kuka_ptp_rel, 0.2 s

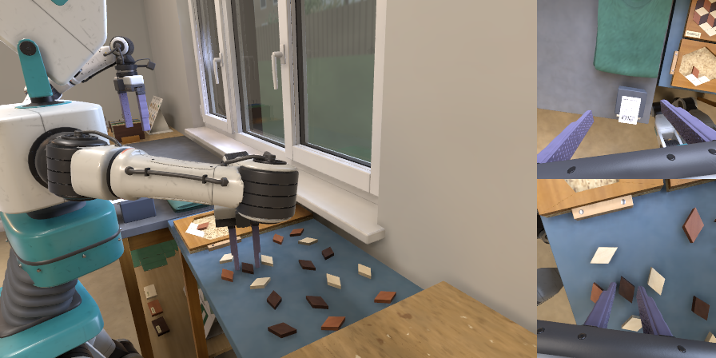R joints 79 59 -94 122 -102 82 12, 370 -240 20, 0 0 -100, 79 -61 0, 40. L joints 126 63 -96 100 -68 113 -140, 400 347 316, 0 0 -100, 0 -100 0, 128. Torso joints 335. Base. Camera -97 -848 505, 64 69 -33, 72 -69 -6

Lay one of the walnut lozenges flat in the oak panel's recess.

R: PTP_REL {A1 -0.27, A2 0.02, A3 -0.13, A4 -0.11, A5 -0.29, A6 -0.25, A7 -0.07}
